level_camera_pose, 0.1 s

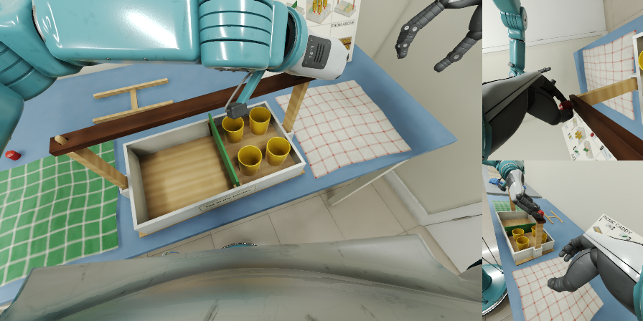R 348 226 346, -25 91 -34, -81 0 58, 52, tips 15 13 124, 21 80 125, 4 80 125. L 123 224 321, 14 59 80, -99 1 16, 9, tips 15 -31 124, 15 -64 125, 7 -45 64. Base. Camera 492, 0 88 47, 100 0 0
R587557337475591466419500558052t500500500i500500500m500500500 L531556330514559580401501516009t500500500i500500500m500500500 B500500500

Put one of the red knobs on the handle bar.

R587556337475591466419500558052t500499500 L531556330514559580401501516000t500493498i501506498
